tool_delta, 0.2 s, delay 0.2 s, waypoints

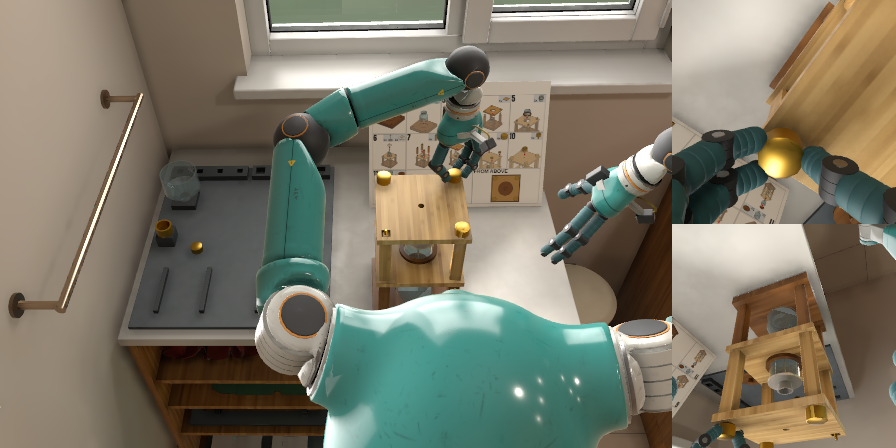R 354 839 764, -51 84 19, -35 0 -94, 126, tips 0 -75 146, 12 74 147, -12 74 147. L 195 862 922, 0 100 1, -85 1 -53, 19, tips 0 18 145, 12 -18 146, -12 -17 146. Base. Camera 1971, -3 74 68, 100 4 0

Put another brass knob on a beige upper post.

R499500499500500500500 L502499499499499402507t500504500i500496500m500496500 B500500500
